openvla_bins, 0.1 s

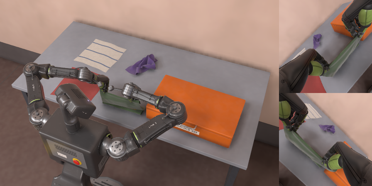R -51 37 1867, -1 66 75, 21 -73 65, 0, tips 12 39 125, 17 52 126, 4 52 125, -13 47 122, -28 49 110. L -206 -14 1921, 8 70 71, -66 57 -49, 0, tips 14 -40 125, 19 -52 126, 4 -52 125, -12 -47 121, -28 -49 109. Base. Camera 1562, -2 -67 -74

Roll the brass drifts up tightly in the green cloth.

128 128 129 128 128 128 0 128 128 128 128 128 128 128 128 128 128 128 128 128 128 128 128 128 129 128 128 128 1 128 128 128 128 128 128 128 128 128 128 128 128 128 128 128 124 128 128
